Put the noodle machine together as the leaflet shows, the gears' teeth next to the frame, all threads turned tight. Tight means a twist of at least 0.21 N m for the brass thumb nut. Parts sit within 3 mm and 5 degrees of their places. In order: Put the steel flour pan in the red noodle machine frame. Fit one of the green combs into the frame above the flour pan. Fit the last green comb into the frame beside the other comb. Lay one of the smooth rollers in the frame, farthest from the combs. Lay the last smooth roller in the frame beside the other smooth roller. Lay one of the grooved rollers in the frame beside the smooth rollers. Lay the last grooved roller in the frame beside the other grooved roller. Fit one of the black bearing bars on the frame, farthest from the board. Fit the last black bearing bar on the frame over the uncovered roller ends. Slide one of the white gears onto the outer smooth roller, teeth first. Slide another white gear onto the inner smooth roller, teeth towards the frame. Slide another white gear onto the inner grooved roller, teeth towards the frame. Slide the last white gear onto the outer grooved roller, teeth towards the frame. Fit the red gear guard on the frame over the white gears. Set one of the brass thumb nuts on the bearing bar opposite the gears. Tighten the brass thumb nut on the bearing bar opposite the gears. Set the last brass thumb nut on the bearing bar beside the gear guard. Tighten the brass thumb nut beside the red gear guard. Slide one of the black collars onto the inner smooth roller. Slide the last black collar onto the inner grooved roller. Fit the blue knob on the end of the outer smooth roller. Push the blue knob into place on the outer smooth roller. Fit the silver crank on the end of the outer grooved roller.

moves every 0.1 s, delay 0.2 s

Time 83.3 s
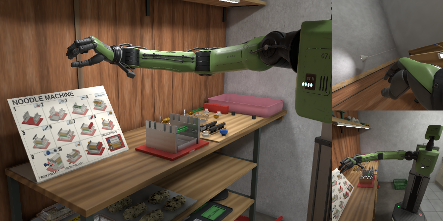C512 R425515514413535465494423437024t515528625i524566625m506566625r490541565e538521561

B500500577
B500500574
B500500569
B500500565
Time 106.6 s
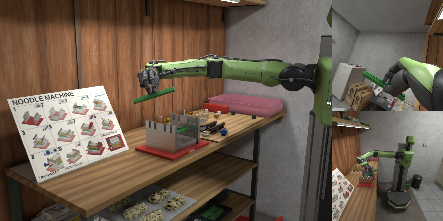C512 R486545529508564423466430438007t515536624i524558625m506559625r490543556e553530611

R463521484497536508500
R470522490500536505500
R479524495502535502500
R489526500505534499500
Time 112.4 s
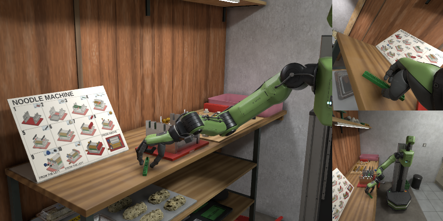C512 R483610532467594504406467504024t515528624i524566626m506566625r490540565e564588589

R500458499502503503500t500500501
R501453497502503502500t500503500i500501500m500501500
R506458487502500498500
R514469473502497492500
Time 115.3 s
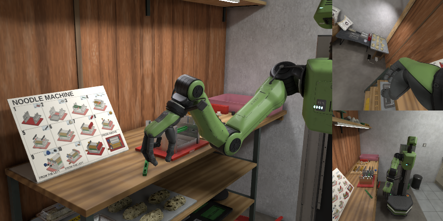C512 R495583472505600501407505463026t515526625i524567626m506567625r490540566e551584520

R500499501 B499500456
R498501501 B500500442
B500500434
R501499501 B500500432
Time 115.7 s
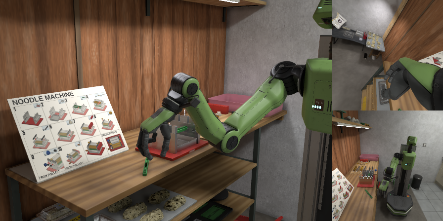C512 R491582483504600501405505469026t515526625i524567626m506567625r490540566e550584527

B500500434
B501500443
B501500455
B500500472
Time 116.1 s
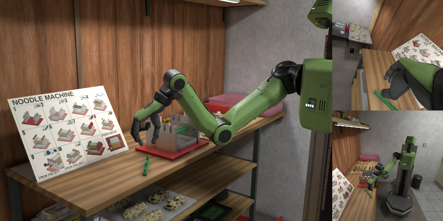C512 R484583516505600500401505489026t515526625i524567626m506567625r490540566e550584548

R500500499 B499500488
R501500498
hold
hold
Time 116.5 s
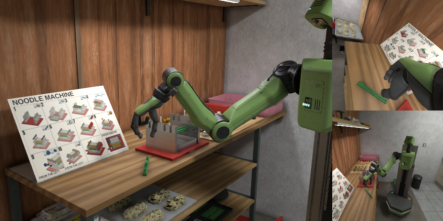C512 R482583533505600499400505498026t515526625i524567626m506567625r490540566e551584558

hold
hold
hold
hold
hold
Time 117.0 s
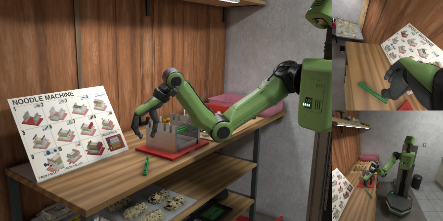C512 R483583532505600499400505498026t515526625i524567626m506567625r490540566e551584557

hold
R500512500
R499526500500501499500
R499536499500501498500
R499538499500501498500
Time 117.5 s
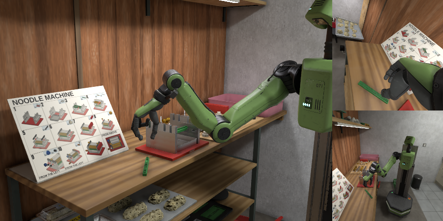C512 R483586532505600500400505498026t515526625i524567626m506567625r490540566e552585558

R499535500500501499500
R499530500
R500526500
R500524500
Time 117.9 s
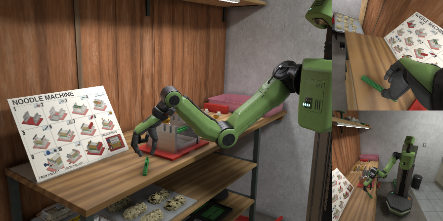C512 R482601532507600499400507500026t515526625i524567626m506567625r490540566e557591560

R500518500500500500500
R500513499
R500507499
hold
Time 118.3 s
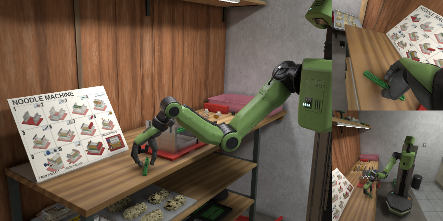C512 R482610532507600499400507499026t515526625i524567626m506567625r490540566e561595561

hold
Rt500506500i500495500m500495500
hold
Rt500505500i500494500m500495500
Rt500505500i500494500m500495500
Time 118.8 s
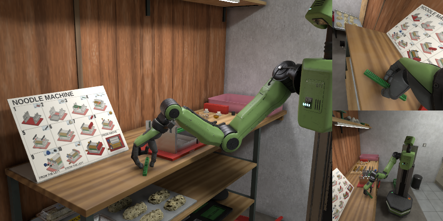C512 R482611532507600499400507499021t515529625i524565626m506565625r490540566e561596561

Rt500505500i500494500m500495500
Rt500503500m500495500
Rt500504499i500497499m500499499
R500501500t500510497i499496498m500497498r500500499
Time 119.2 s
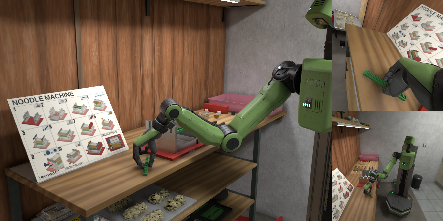C512 R482611532507600499400507499011t515533625i524559626m506559626r490540566e561596561

Rt501515495i499493497m500495497r500500497
Rt501516494i498492497m500493497
Rr500500497
Rr500500497
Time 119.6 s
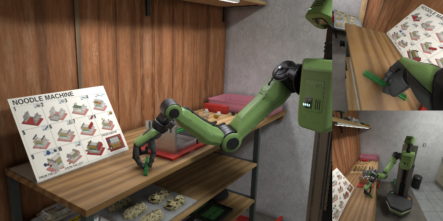C512 R482611532507600499400507499010t515534625i524559626m507559625r490540564e561596561

Rt502514495
Rm499493497r500500497
hold
R500493500r500501497
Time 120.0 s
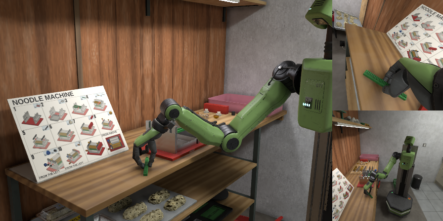C512 R482611532507600499400507499009t515535624i523559626m507559625r490540560e561596561

R500481500500501499500
R500468500
R500459500r500501499
R500456500
